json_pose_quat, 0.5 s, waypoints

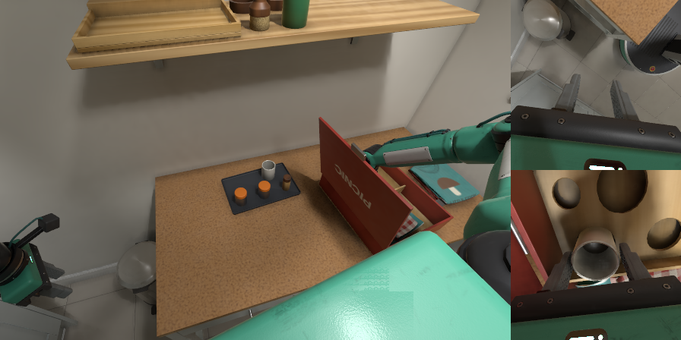R 472 -606 62, 0 0 -100, -1 -100 0, 65. L 445 287 274, 4 -11 -99, -94 -35 1, 44. Base. Head -24 48. Camera 127 -33 822, 61 -27 -75, -41 -91 0
{"right": {"position": [0.472, -0.606, 0.062], "rotation": [0.001, -1.000, 0.005, -0.002], "gripper": 0.065}, "left": {"position": [0.445, 0.287, 0.274], "rotation": [0.036, 0.820, -0.570, 0.047], "gripper": 0.044}, "base": [0.000, 0.000, 0.000], "head": [-0.418, 0.839]}

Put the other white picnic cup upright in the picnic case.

{"right": {"position": [0.483, -0.608, 0.136], "rotation": [0.000, -1.000, 0.010, -0.005]}, "head": [-0.417, 0.841]}
